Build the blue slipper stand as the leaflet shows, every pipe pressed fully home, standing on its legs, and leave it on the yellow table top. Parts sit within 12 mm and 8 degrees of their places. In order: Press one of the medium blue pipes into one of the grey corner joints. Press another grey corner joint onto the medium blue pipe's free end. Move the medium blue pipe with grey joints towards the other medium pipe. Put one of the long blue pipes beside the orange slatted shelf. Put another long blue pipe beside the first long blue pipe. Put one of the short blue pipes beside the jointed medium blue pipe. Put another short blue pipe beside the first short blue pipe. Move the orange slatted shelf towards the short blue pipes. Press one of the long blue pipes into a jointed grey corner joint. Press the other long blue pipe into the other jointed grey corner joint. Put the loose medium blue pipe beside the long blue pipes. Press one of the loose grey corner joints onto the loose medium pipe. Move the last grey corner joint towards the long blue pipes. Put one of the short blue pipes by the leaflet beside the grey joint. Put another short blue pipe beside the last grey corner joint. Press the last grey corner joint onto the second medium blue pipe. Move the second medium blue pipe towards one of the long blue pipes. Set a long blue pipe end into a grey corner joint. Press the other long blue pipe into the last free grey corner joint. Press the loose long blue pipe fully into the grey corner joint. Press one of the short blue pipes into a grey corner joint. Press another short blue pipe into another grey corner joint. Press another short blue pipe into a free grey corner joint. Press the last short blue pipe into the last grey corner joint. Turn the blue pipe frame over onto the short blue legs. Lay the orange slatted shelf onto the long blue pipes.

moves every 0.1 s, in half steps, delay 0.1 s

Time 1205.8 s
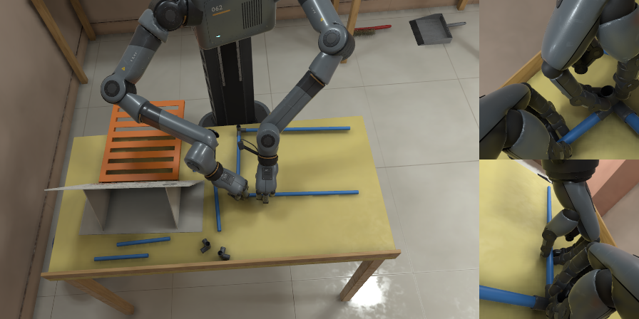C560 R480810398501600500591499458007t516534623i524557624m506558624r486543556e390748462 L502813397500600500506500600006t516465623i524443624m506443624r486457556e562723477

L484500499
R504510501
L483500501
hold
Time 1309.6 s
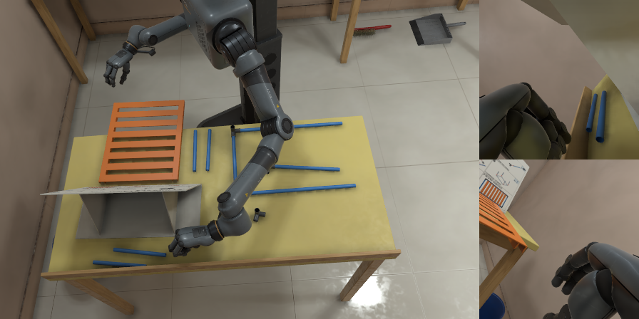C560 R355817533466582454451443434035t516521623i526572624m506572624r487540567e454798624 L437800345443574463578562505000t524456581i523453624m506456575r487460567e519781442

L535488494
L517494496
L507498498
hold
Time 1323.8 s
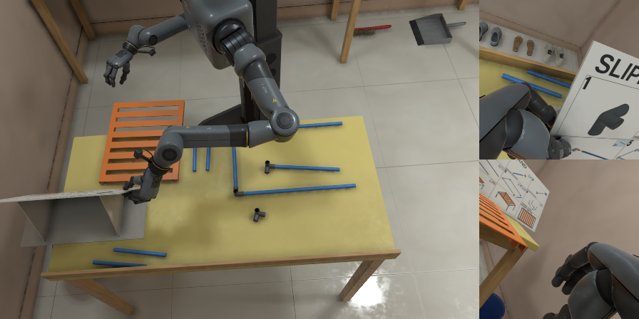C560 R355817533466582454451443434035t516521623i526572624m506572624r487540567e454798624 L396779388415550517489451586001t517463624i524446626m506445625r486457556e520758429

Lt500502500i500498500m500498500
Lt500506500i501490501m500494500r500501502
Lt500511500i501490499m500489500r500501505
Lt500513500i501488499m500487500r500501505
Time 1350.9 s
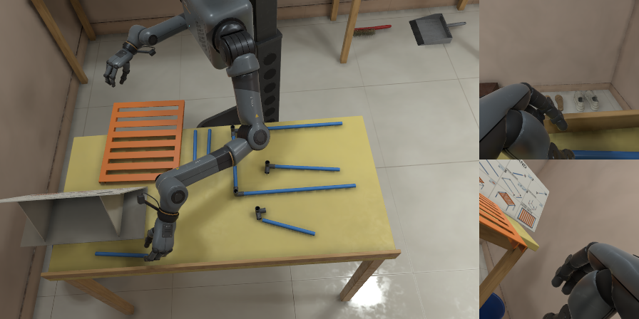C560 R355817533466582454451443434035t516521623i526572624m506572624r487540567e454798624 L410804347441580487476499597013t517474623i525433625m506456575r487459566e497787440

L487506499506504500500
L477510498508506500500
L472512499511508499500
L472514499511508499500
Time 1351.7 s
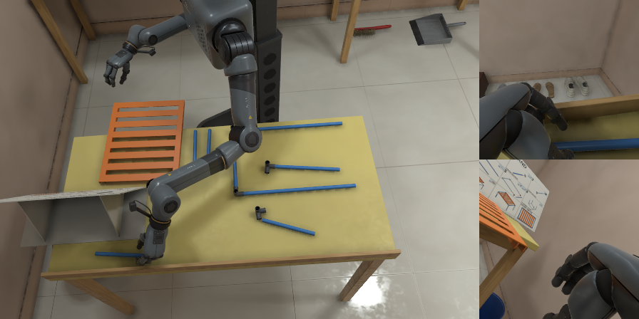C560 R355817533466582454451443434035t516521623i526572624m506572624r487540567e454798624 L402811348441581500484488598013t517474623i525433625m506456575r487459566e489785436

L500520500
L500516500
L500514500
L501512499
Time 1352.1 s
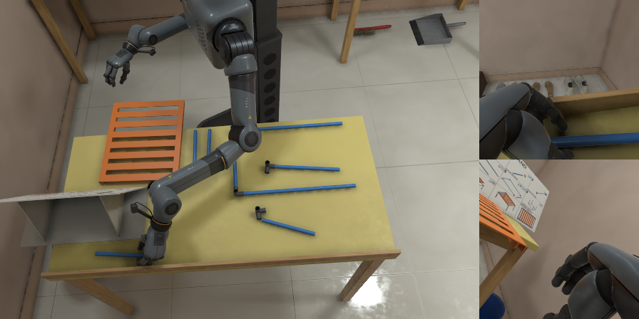C560 R355817534466582454451443434035t516521623i526572624m506572624r487540567e454798624 L402813348441581500484489598012t517474623i525434624m506456575r487459566e489786437

hold
Li500498501
Li500497501
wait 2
Lt500497500i500502500
Lt500495500i500505500
L501502499
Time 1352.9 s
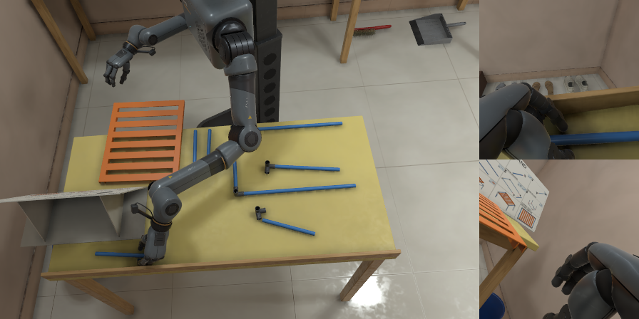C560 R355817533466582454451443434035t516521623i526572624m506572624r487540567e454798624 L402814348441581500484489598012t517474624i525435625m506456575r487459566e489786437

Lt499495500i499506500
Lt499495500i499506500
Lt499495500i499506500
Lt499494500i499506500
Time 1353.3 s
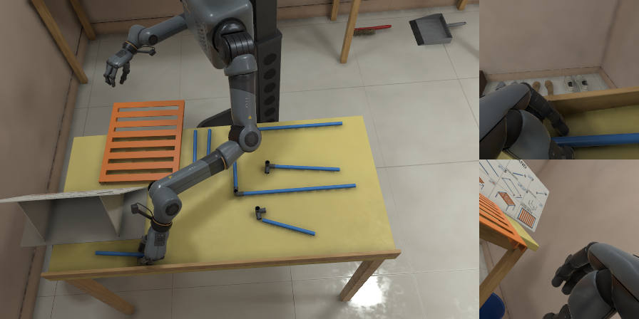C560 R355817533466582454451443434035t516521623i526572624m506572624r487540567e454798624 L402814348441581500484488598004t517470624i524442625m506456575r487459566e489786437

Lt499493500i499506500
Lt500495499i500504499
Lt500492497i499507496m500500498r500500499
Lt501489496i499510495m500500497r500500497
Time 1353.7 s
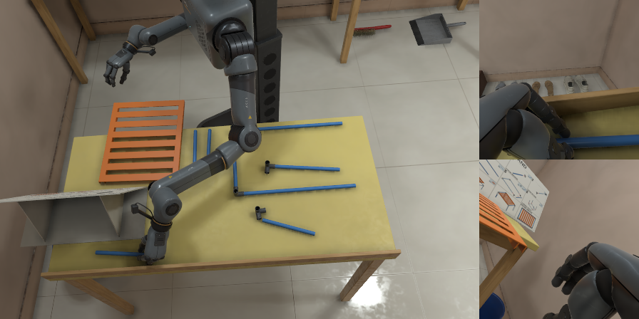C560 R355817533466582454451443434035t516521623i526572624m506572624r487540567e454798624 L403814348441581500484488598001t517468625i524445626m506456575r487459566e489786437

hold
Lt501486496i499511496m500500497r500500497
Lt501488497i499509497m500500497r500500497
Lt501490498i499508498m500500497
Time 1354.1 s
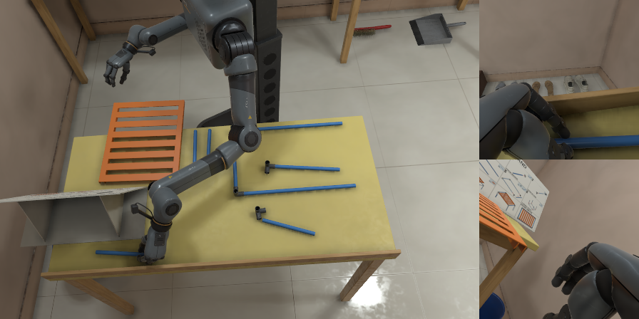C560 R355817533466582454451443434035t516521623i526572624m506572624r487540567e454798624 L402814348441581500484488598000t517468624i524446625m506456571r487459563e489786437

Li499508497m500500497r500500497
hold
L503502500e508496497
L511500502
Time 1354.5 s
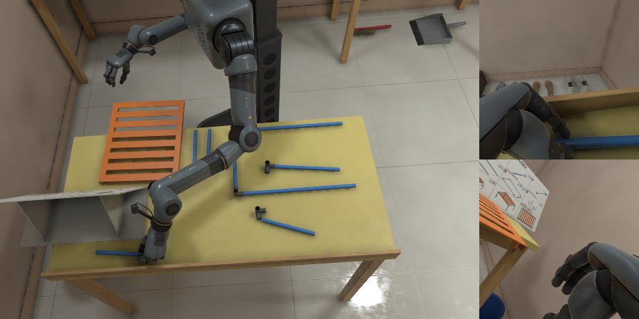C560 R355817533466582454451443434035t516521623i526572624m506572624r487540567e454798624 L402814348441581500484488598000t517468624i524446625m506456568r487459560e490786437

L523496502
L537496504
L548496506t502490497r500499500
L563502508500498497500t501492498
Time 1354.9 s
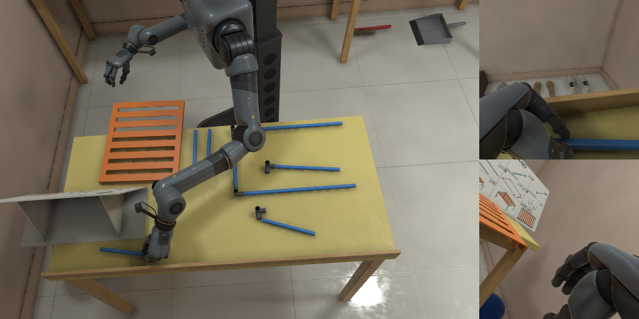C560 R355817533466582454451443434035t516521623i526572624m506572624r487540567e454798624 L408813348441581500484488598000t517464624i524449624m506456567r487459559e496786438

L573504506
L575504506t500495498i499506498
L575506506501500499500
L575506506
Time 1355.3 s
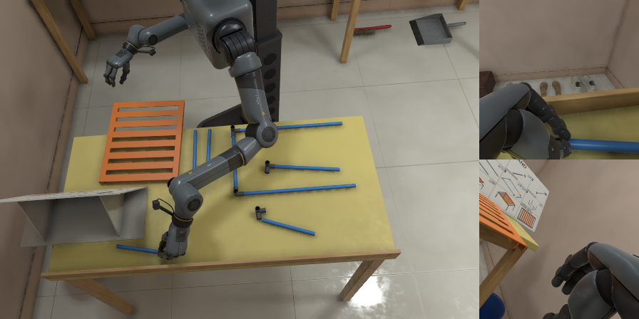C560 R355817533466582454451443434035t516521623i526572624m506572624r487540567e454798624 L423812350442581499483489598000t517463623i524449624m506456567r487458559e508787443

L575506506503498497500e555492520
L575506506501496496500
L575506506
L575506506501498499500
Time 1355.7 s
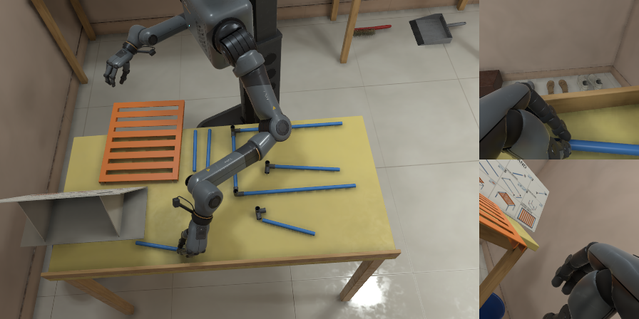C560 R355817533466582454451443434035t516521623i526572624m506572624r487540567e454798624 L439813351443582498481489598000t517463623i524450624m506456567r487458559e519786448

L575506506503498497500
L575506506501498496500
L577506507500496497500
L577506507
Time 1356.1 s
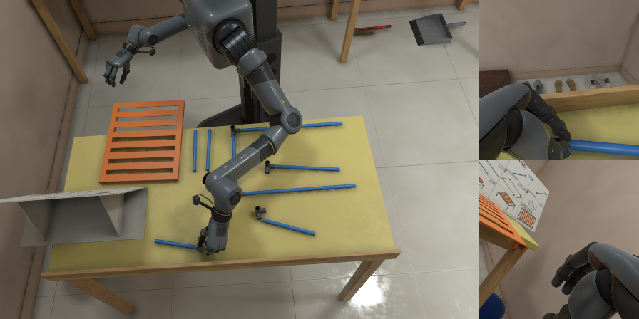C560 R355817533466582454451443434035t516521623i526572624m506572624r487540567e454798624 L454813352444583498480489597000t517463623i524450624m506456567r487458559e528784454

L575506506501498496500e541484526
L575506506501498496500e540482525
L577506504501496496500e535486526
L577506504e530486527
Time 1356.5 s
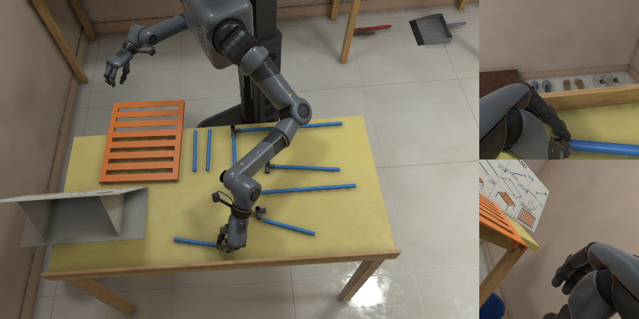C560 R355817533466582454451443434035t516521623i526572624m506572624r487540567e454798624 L470813354446584496478490597000t517463623i524450624m506456567r487458559e536781459

L577506504501498496500e528486525
L575506503501496496500e527484524
L575506503501496496500
L571508502501498496500
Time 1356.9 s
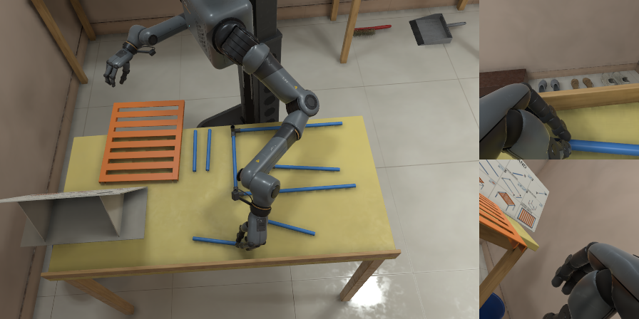C560 R355817533466582454451443434035t516521623i526572624m506572624r487540567e454798624 L486813355448585495475490596000t517463623i524450624m506456567r487458559e542778465

L561508501501498496500
L544508502501498496500
L528508501
L516508501
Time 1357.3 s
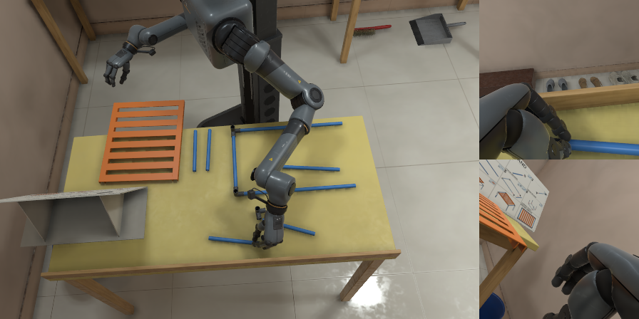C560 R355817534466582454451443434035t516521623i526572624m506572624r487540567e454798624 L496813355450586495474491596000t517463623i524450624m506456567r487458559e545776467

hold
hold
hold
L500500500
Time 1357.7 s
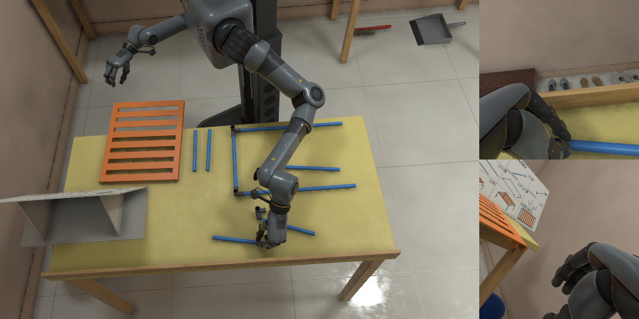C560 R355817534466582454451443434035t516521623i526572624m506572624r487540567e454798624 L498813355450587495474491596000t517463623i524450624m506456567r487458559e545776467

L500492500
L500476500
L497460500t501495499m500500499
L486448504501500501500t501494499r500500499
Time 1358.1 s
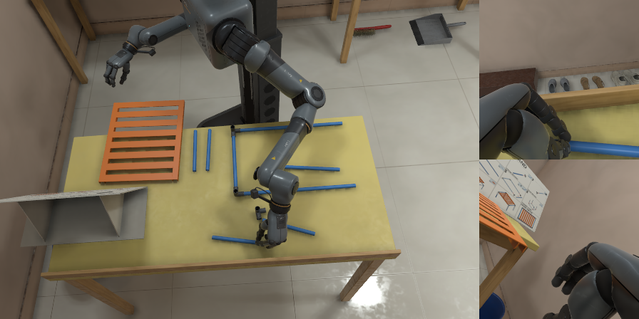C560 R355817533466582454451443434035t516521623i526572624m506572624r487540567e454798624 L498809355450587495474491596000t516462622i524451624m506456567r487458559e546774467

L473446506503500505500m500499498
L451448513508502509500t501499500i500499500m500500501r500500501
L432452517509504514500t501509500i501488501m500500505r500501505
L416458522511506515500t501515501i502481502m500501508r500501506e491496474
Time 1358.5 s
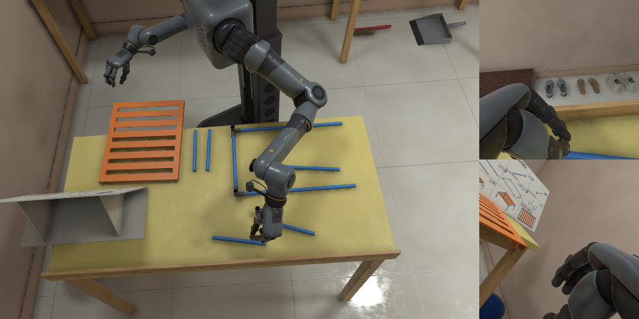C560 R355817533466582454451443434035t516521623i526572624m506572624r487540567e454798624 L490798357446584498475486596000t516462623i524450624m506456567r487459559e545773464

L409458524512506516500t500514501i502482501m500500506r500500506e488496471
L408458525514504518500m500500504r500500504e481500470
L408460525512504519500t500504500e477502469
L408462525512506519500
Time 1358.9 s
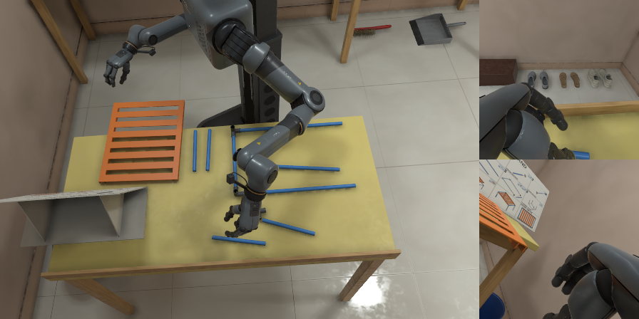C560 R355817533466582454451443434035t516521623i526572624m506572624r487540567e454798624 L470789363436576508481474595016t517476624i526431625m506456574r487459566e541772457

L409460524511506518500
L416462522511506515500
L429468520509504514500
L450478514508502509500
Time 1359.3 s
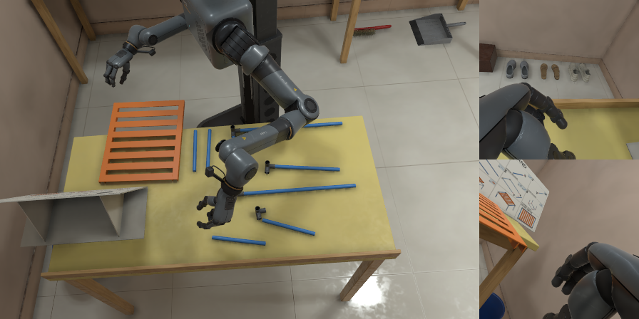C560 R355817533466582454451443434035t516521623i526572624m506572624r487540567e454798624 L451780368428567516488465593017t517477624i526430625m506456575r487459567e536773450

L469486507505502507500
L487492502
L497498500
hold
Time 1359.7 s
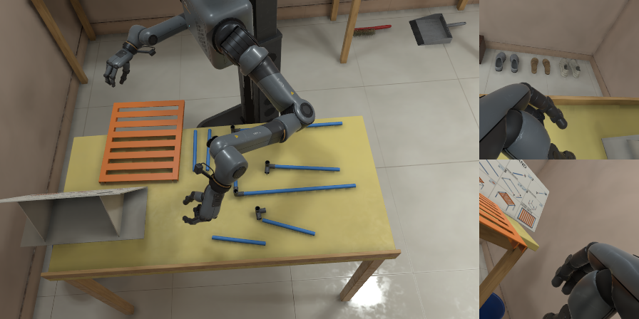C560 R355817533466582454451443434035t516521623i526572624m506572624r487540567e454798624 L445777370425564519491462592017t517477624i526430625m506456575r487459567e534773448

hold
Lt500501500i500498500m500500501
Lt500509502i501489502m500499512
Lt500521501i502478501m500490531
Lt500530499i503470498m500461545
Lt500526497m500440536
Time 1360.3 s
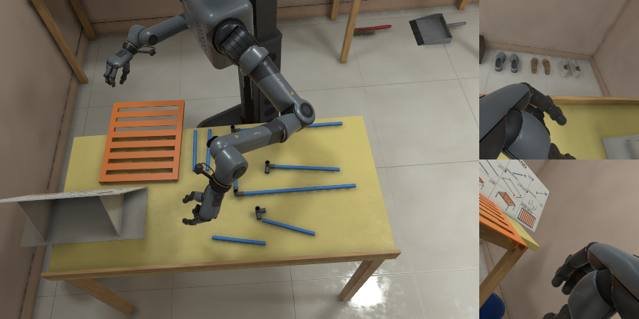C560 R355817533466582454451443434035t516521623i526572624m506572624r487540567e454798624 L445778370425564519491462592041t517491625i527414627m506453598r487459567e534773448

Lt500517497i501488498m500455518
Li501494499m500474502
Lm500489499
hold
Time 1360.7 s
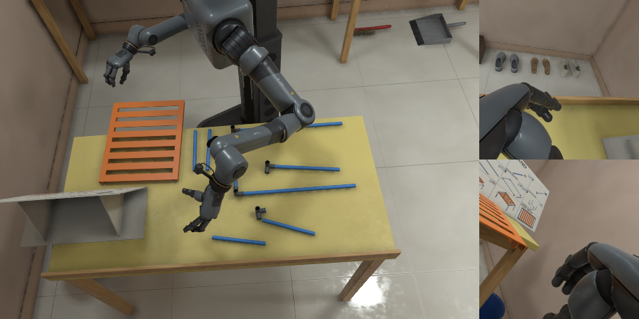C560 R355817533466582454451443434035t516521623i526572624m506572624r487540567e454798624 L445778370425564519491462592096t517512622i529395624m506399625r487459567e534773448

hold
hold
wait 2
L495500503501500501500t500491502i500503501m500503500
L489498506t500485502i499509501m500509500
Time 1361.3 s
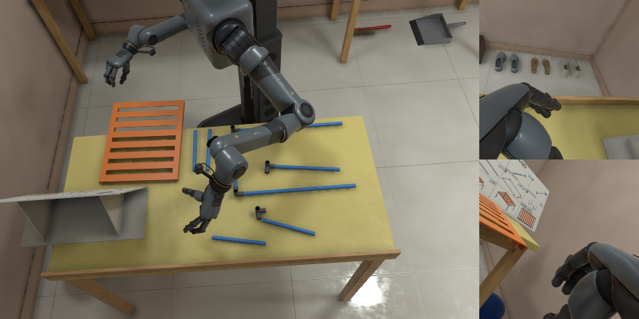C560 R355817533466582454451443434035t516521623i526572624m506572624r487540567e454798624 L445778370425564519491462592096t517512622i529395624m506393625r487459567e534773448

L478498510501500501500t500484501i499511500m500512500
L468498515503502503500t500488500i499510500m500512500
L460496518503502505500t500490500i499509500m500512500
L456494520503502505500t500488500i499511500m500512500
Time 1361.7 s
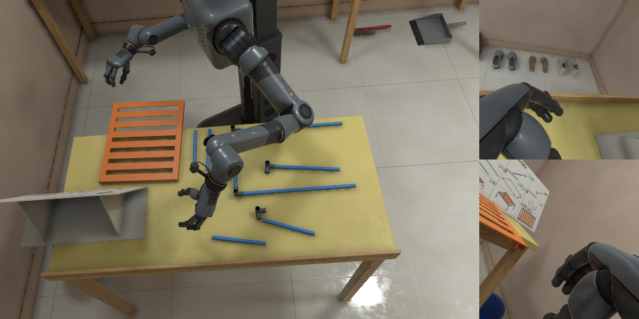C560 R355817533466582454451443434035t516521623i526572624m506572624r487540567e454798624 L440777372424562521492460591070t517494624i528408625m506407625r487459567e532774447

L454496521503502505500t500485500i499510500m500512500e489498488
L454496521505502507500t500489500i499509500m500512500
L454496521506502505500t500498500i499511500m500511500
L454496521504502504500t500499500i500505500m500505500
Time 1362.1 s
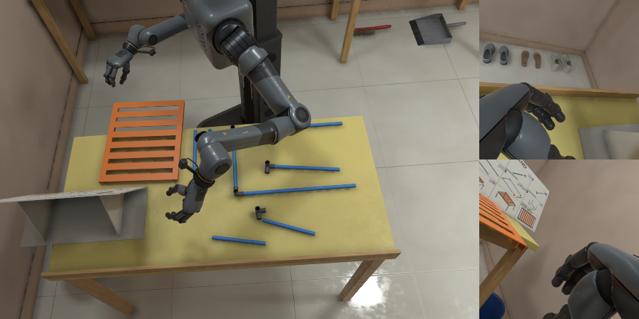C560 R355817533466582454451443434035t516521623i526572624m506572624r487540567e454798624 L430776377422558523495457590042t517480624i526421625m506422625r487459567e529774444

L454496518503502505500t500502500m500501500
L454496518505500507500t500496499i500502499m500502499r500500499
L454496521505500507500t500499500m500502500r500501500
L454496521503502505500t500498500
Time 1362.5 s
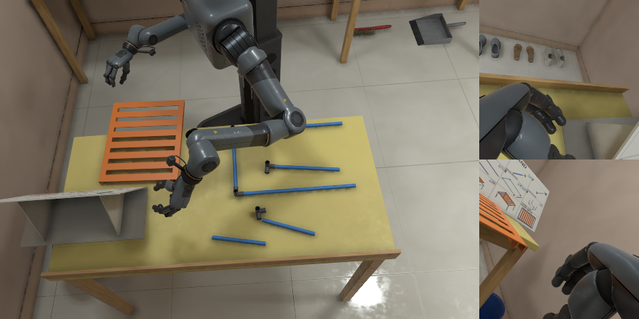C560 R355817533466582454451443434035t516521623i526572624m506572624r487540567e454798624 L420775381420554526497453588037t517480623i526426625m506426624r487459566e525775441

L459496519504502504500t500495500i500504500m500503500r500500498
L465496515504502504500t500499500i500500501m500501500r500499500
L477498511
L486500506i500499500m500499500r500500501
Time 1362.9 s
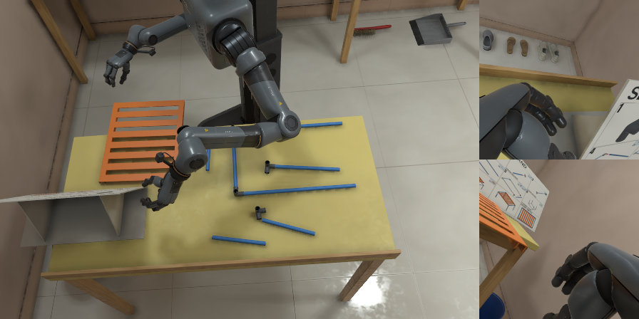C560 R355817533466582454451443434035t516521623i526572624m506572624r487540567e454798624 L411774385419550529500451587032t517477624i526428625m506429624r487459566e521776439

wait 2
L500500500
hold
L499500501t500499500
L495502503t500495500i500502500m500502500
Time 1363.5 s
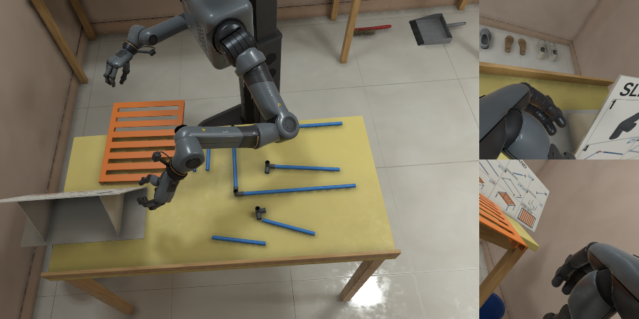C560 R355817533466582454451443434035t516521623i526572624m506572624r487540567e454798624 L410774385418550529500451587034t517478624i526428625m506428624r487460566e520776439

L488506505t500499500i500501500m500501500
L478514507i500501500m500501500
L469520510
L464522513
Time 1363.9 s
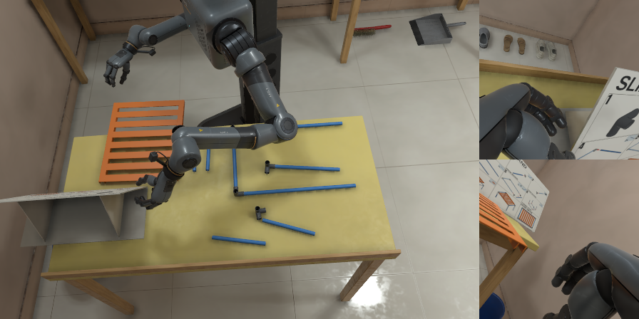C560 R355817533466582454451443434035t516521623i526572624m506572624r487540567e454798624 L406777387418550529500451587031t517477624i526429625m506429624r487460566e518776438

L464522513
L464522513
L468520512e484504494
L475514510e488502495
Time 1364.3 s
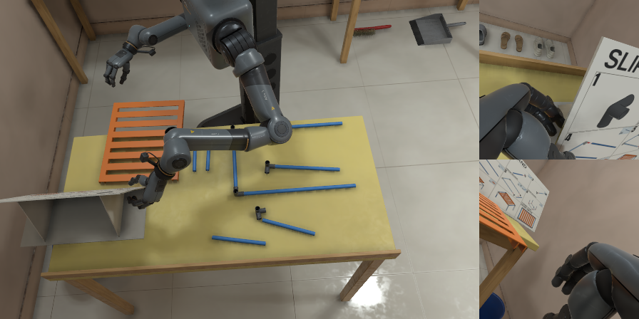C560 R355817533466582454451443434035t516521623i526572624m506572624r487540567e454798624 L398782390418550529500451587031t517477624i526429625m506429624r487460566e514778437

L483508507e493502499
L492504503e497502500
hold
hold
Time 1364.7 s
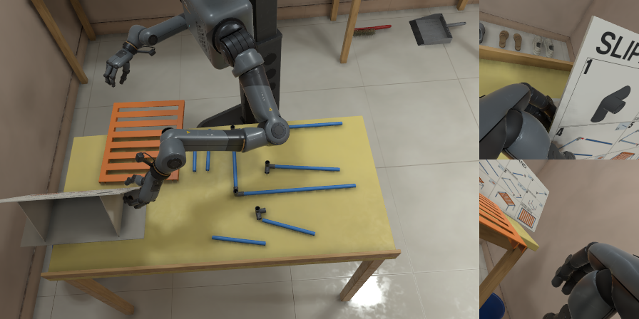C560 R355817533466582454451443434035t516521623i526572624m506572624r487540567e454798624 L396783390418550529500451587031t517477624i526429625m506429624r487460566e513778437

Lt500497500i500503500m500503500
Lt500495500i500505500m500505500
Lt500495500
Lt500495500i500505500m500505500
Lt500496500i500505500m500505500
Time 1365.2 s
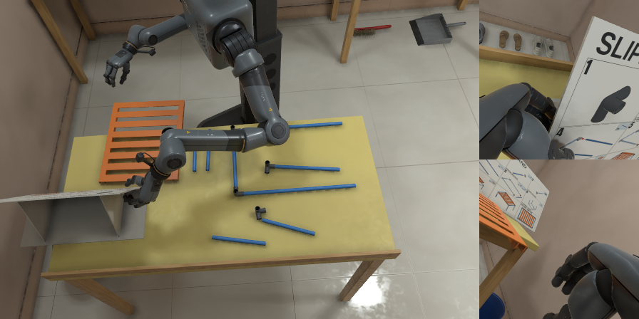C560 R355817533466582454451443434035t516521623i526572624m506572624r487540567e454798624 L396783390418550529500451587021t517472624i525434625m506434624r487460566e513778437

Lt500496500i500505500m500505500
Lt500496500i500505500m500505500
Lt500496500i500505500m500505500
Lt500495500i500505500m500505500
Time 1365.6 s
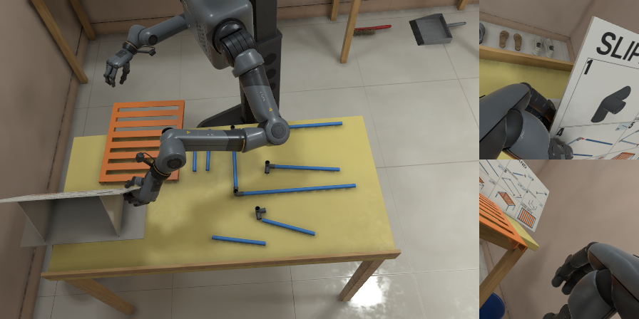C560 R355817533466582454451443434035t516521623i526572624m506572624r487540567e454798624 L396783390418550529500451587010t517467624i525441625m506441625r487460566e513778437

Lt500495500i499505500m500505500
Lt500495500i499505500m500505500
Lt500495500i500505500m500505500
Lt500496499i500502499m500501499
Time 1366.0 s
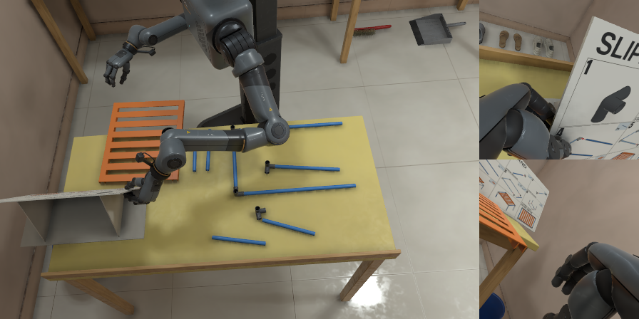C560 R355817533466582454451443434035t516521623i526572624m506572624r487540567e454798624 L396783390418550529500451587000t517463624i524446625m506446625r487460566e513778437

Lt501489496i500505497m500504497r500500498
Lt502481492i499509496m500508495r500500497
Lt503480491i499510496m500509495
Li499511496m500510495r500500497
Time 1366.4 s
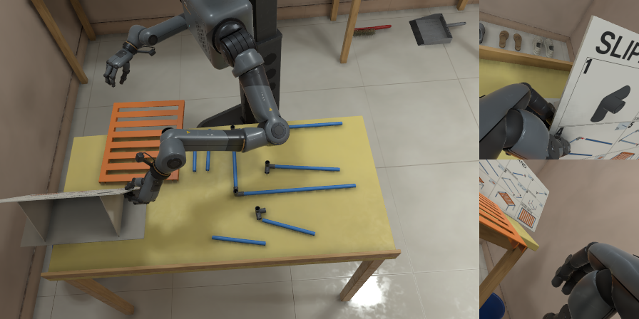C560 R355817533466582454451443434035t516521623i526572624m506572624r487540567e454798624 L396783391418550529500451587000t517460623i524446624m506446624r487460564e513778437

L501500499t503481492r500500497
L506500500
L511500499m500509496r500500497
L521500500
L530500503
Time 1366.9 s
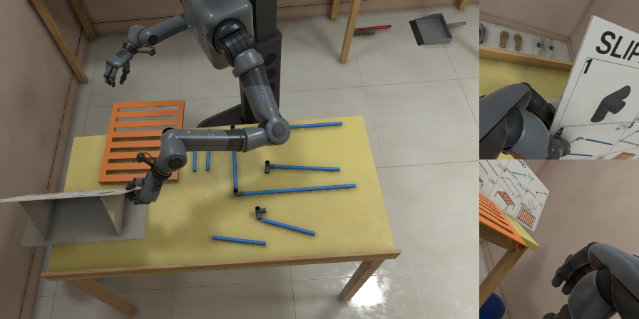C560 R355817533466582454451443434035t516521623i526572624m506572624r487540567e454798624 L397783390418550529500451587000t517461623i524447624m506447624r487460560e515778437

L538500502r500499498
L543500500
L543500500
L543500500r500499499
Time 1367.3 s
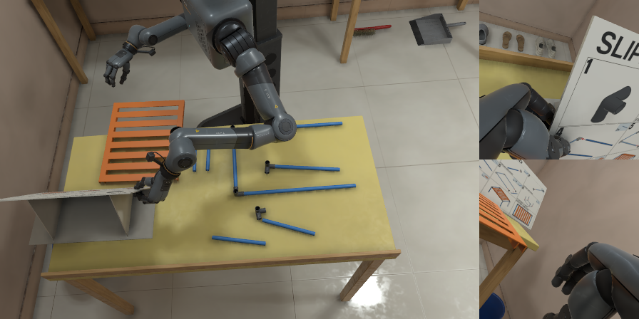C560 R355817533466582454451443434035t516521623i526572624m506572624r487540567e454798624 L406783390418550528500451587000t517461623i524447624m506447624r487459558e521778442

L544500502
L544500502
L543500500
L544500499e530496524
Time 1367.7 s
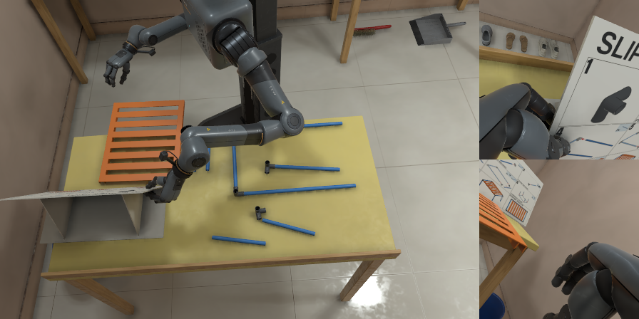C560 R355817533466582454451443434035t516521623i526572624m506572624r487540567e454798624 L415783391418550528500451587000t517461623i524447624m506447624r487458557e527779447

L544500502e531494525
L544500502e528498525
L543500500e526500525
L543500500e526498525
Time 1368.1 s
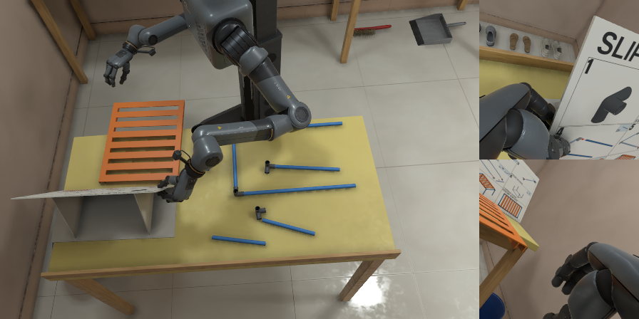C560 R355817533466582454451443434035t516521623i526572624m506572624r487540567e454798624 L424783391418550528500451587000t517461623i524447624m506447624r487458557e533778452

L543500500
L544500502
L544500502
L543500500
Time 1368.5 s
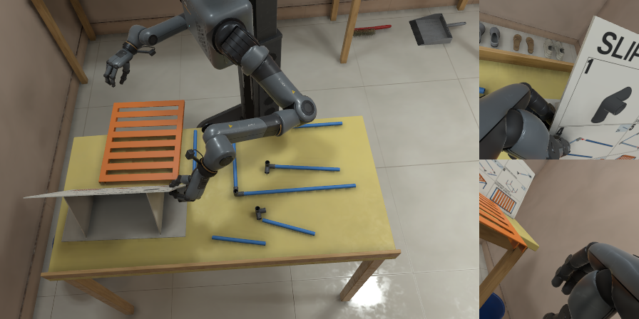C560 R355817533466582454451443434035t516521623i526572624m506572624r487540567e454798624 L434783391418550529500451587000t517461623i524447624m506447624r487458557e538778458

L538500499
L533500500
L524500500
L516500501
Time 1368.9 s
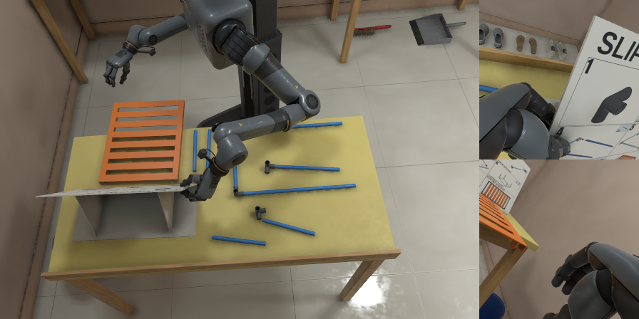C560 R355817533466582454451443434035t516521623i526572624m506572624r487540567e454798624 L441783391418550529500451587000t517461623i524447624m506447624r487458557e541777463

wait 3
Lt501490497i500505498m500505498
Lt500499500i500501500m500501500
Lt500501500i500499500m500499500
Lt500501500i500498500m500498500
Lt500501500i500498500m500498500
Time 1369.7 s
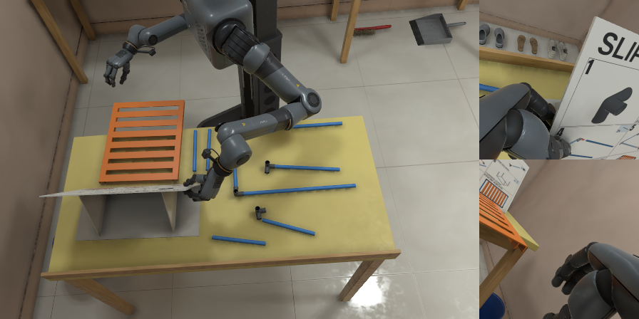C560 R355817533466582454451443434035t516521623i526572624m506572624r487540567e454798624 L443783391418550529500451587002t516464624i524445625m506445625r487458557e541777463

Lt500502500i500497500m500497500
Lt500509500i501491500m500491500r500501503
Lt500514500i501486500m500486500r500502506
Lt500513500i501486500m500486500r500502506
Lr500501506
